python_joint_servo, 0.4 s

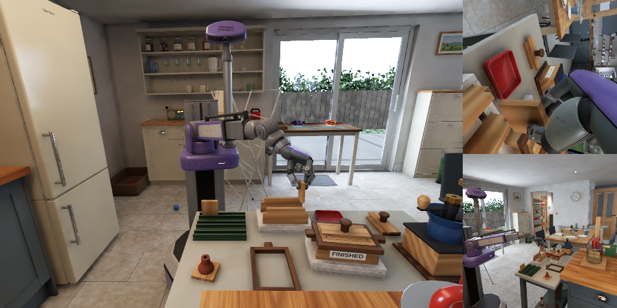R joints -27 98 113 15 -51 -75, 700 356 145, 62 -11 -78, 12 99 -4, 8, tips 15 37 122, 23 60 122, 6 58 123, -8 28 64, -17 31 56. Torso joints 579. Base. Camera 1366 69 458, -96 8 -28, 9 100 -2
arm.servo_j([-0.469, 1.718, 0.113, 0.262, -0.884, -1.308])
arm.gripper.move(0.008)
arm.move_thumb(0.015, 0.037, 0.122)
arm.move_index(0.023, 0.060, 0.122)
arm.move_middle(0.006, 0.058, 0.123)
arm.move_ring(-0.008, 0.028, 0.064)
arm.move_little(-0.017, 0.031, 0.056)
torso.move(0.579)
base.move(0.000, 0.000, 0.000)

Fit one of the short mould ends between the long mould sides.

arm.servo_j([-0.448, 1.705, 0.110, 0.365, -0.893, -1.458])
arm.gripper.move(0.000)
arm.move_thumb(0.014, 0.049, 0.117)
arm.move_index(0.022, 0.057, 0.121)
arm.move_middle(0.006, 0.049, 0.120)
arm.move_ring(-0.008, 0.029, 0.063)
arm.move_little(-0.016, 0.031, 0.058)
